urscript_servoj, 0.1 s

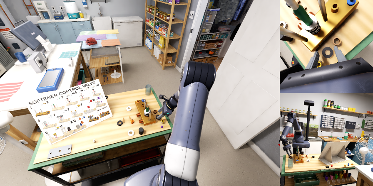R joints 31 52 89 38 49 57, 499 -142 53, 21 42 -88, 90 -45 0, 52. Torso joints 578. Base. Camera 22 131 759, 71 -19 -68, -25 -97 0
servoj([0.5412, 0.9094, 1.5489, 0.6697, 0.8486, 0.9994])
rq_move(134)
set_torso([0.578])
set_base([0.000, 0.000, 0.0000])

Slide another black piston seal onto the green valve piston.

servoj([0.5398, 0.9321, 1.5468, 0.6804, 0.8321, 0.9820])
